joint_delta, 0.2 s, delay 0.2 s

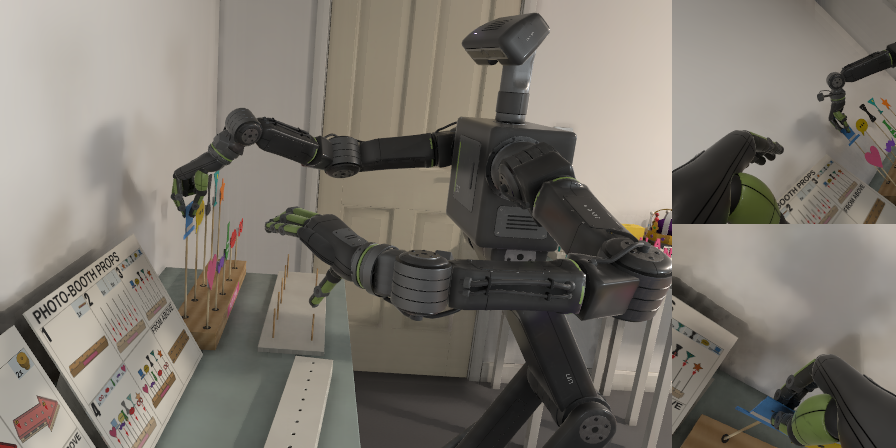R joints 79 3 -58 51 34 -79 47, 694 -39 1059, 3 2 -100, 99 -13 2, 0, tips 15 41 125, 24 52 126, 6 54 125, -9 40 58, -21 39 53. L joints -28 73 31 90 163 -54 -88, 446 423 1107, 55 -56 -62, -43 44 -79, 96, tips 15 12 123, 21 -106 124, 4 -106 125, -13 -107 122, -28 -104 102. Torso joints 471. Base. Camera 452 1234 1371, -6 -97 -24, -100 5 8

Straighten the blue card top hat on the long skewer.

R497501499500499503500500t502513495i498493497m499495498r499501498l500502498 B500500500
